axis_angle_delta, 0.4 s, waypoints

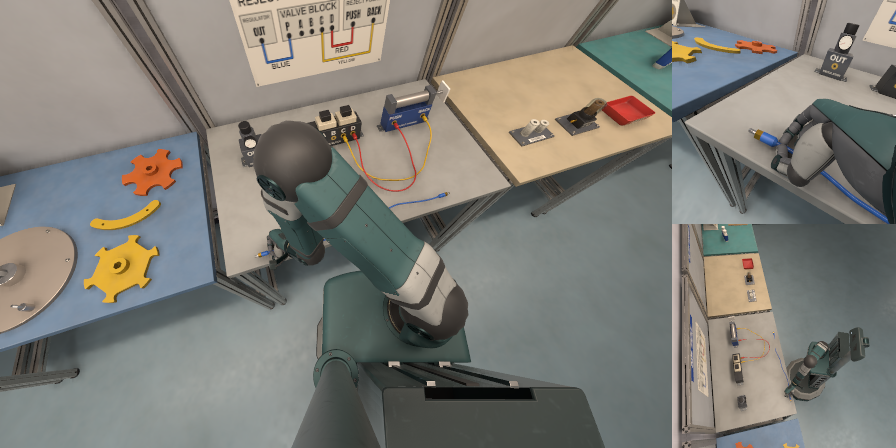R 269 394 864, -20 46 -87, 91 41 0, 0, tips 18 37 106, 19 52 108, 7 44 65. Base. Head 0 64. Camera 2 174 1628, 44 0 -90, 0 -100 0

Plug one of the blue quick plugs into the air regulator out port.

position: 1.4 0.3 3.5; rotation: 0.24 0.56 -0.79 7.5; thumb: 0.1 0.8 -0.4; index: 0.2 -0.8 -0.5; middle: 0.0 0.1 -0.2
